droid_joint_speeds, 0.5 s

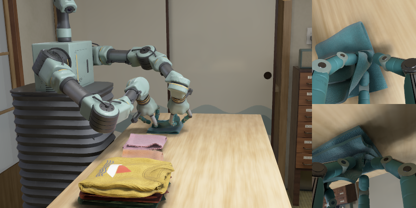R joints 57 31 -70 123 -139 78 122, 416 29 868, 13 63 -77, -52 70 48, 29, tips 0 -24 146, 19 11 146, -19 11 146. L joints 93 -16 -124 47 -125 131 12, 529 34 875, -11 63 -77, 99 6 -10, 28, tips 0 24 146, 18 -10 146, -18 -10 146. Torso joints 332. Base. Camera 749 -1613 1290, -19 96 -20, 98 18 -3

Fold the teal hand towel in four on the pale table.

[0.06, 0.02, -0.03, 0.02, 0.00, 0.09, 0.00, 0.75, 0.000, 0.005, 0.001, -0.003, -0.002, 0.001, 0.004, -0.002, -0.001, -0.01, -0.01, 0.05, -0.03, 0.02, -0.03, 0.00, 0.76, 0.000, 0.000, 0.000, -0.003, 0.003, 0.000, 0.004, 0.005, 0.000, 0.000, 0.000, 0.000, 0.000]
